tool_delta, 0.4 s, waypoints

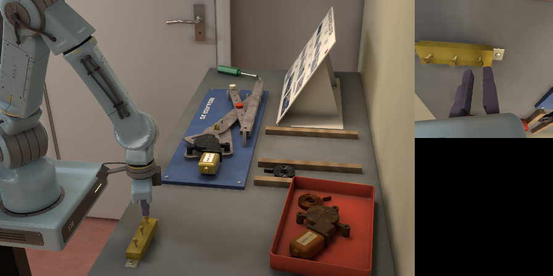R -171 671 980, 0 100 0, -9 0 100, 16. Base. Camera 727, -2 46 89, 100 4 0

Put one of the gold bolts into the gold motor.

R497499514500500550500
